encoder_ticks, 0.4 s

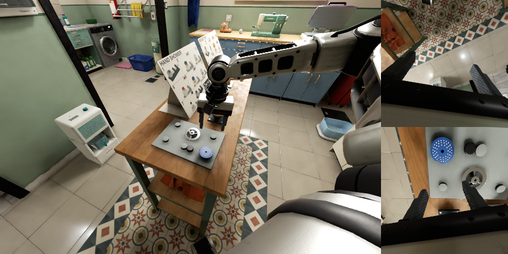R joints 115 59 -124 110 98 -75 85, 413 -281 107, 0 -1 -100, 61 79 0, 68. L joints -9 122 29 121 126 -87 41, 322 292 277, 0 0 -100, 0 100 0, 110. Torso joints 374. Base. Head -27 43. Camera 114 -38 453, 65 -33 -68, -45 -89 0
3359,2718,638,3303,3160,1199,3010,68,1941,3438,2373,3427,3478,1059,2516,110,374,0,0,2048,1741,2536

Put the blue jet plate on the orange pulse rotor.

3284,2696,634,3416,3068,1263,3113,68,1942,3438,2374,3427,3478,1059,2516,110,374,0,0,2048,1741,2536
